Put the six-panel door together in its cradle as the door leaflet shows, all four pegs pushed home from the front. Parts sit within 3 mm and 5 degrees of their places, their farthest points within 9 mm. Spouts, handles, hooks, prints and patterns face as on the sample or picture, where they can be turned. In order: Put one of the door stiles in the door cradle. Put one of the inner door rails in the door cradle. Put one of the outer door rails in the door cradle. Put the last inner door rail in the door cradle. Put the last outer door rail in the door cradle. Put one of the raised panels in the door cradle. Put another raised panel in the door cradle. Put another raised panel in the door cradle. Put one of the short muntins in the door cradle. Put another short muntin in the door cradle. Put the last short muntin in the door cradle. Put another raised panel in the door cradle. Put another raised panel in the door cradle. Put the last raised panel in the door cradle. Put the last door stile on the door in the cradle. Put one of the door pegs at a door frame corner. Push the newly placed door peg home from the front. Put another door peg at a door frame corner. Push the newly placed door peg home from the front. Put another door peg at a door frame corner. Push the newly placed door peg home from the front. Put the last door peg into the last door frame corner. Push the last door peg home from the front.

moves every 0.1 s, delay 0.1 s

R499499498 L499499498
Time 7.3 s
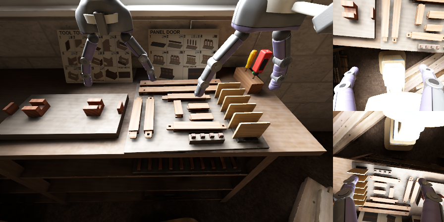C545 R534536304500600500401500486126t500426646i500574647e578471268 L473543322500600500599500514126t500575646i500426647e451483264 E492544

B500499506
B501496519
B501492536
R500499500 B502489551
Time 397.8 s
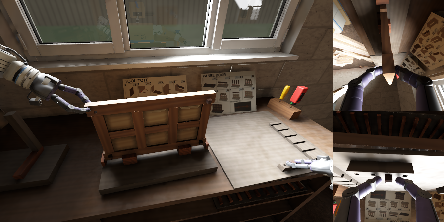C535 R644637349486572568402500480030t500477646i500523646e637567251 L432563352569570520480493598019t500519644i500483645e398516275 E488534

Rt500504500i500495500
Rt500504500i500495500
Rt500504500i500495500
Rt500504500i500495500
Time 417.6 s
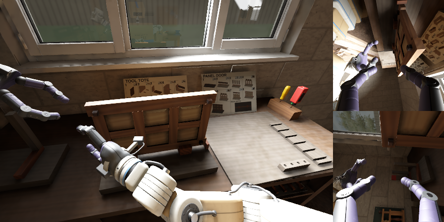C534 R446569318417498555500600503054t500464646i500535646e555598288 L431547326569570520479493598050t500534646i500467647e380506251 E488534

hold
hold
hold
hold
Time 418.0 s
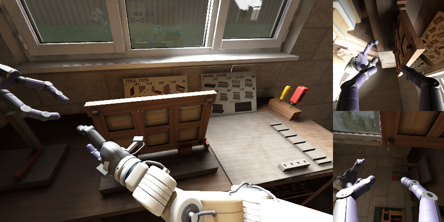C534 R446569318417498555500600503054t500464646i500535646e555598288 L431547326569570520479493598050t500534646i500467647e380506251 E488534

done
